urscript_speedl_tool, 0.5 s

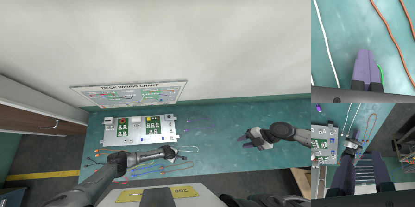R 481 612 8, -44 87 -24, 48 0 -88, 28. L 163 933 -96, 49 84 -24, -44 0 -90, 0. Base. Head -4 69. Camera 956, 0 93 36, 100 0 0

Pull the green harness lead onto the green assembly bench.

speedl(in_tool([0.000, 0.000, 0.000, 0.00, 0.00, 0.00]), a=5) # right
rq_move(178) # right
speedl(in_tool([0.000, 0.000, 0.000, 0.00, 0.00, 0.00]), a=5) # left
rq_move(255) # left
set_base([0.000, 0.000, 0.000])
set_head([0.00, 0.00])
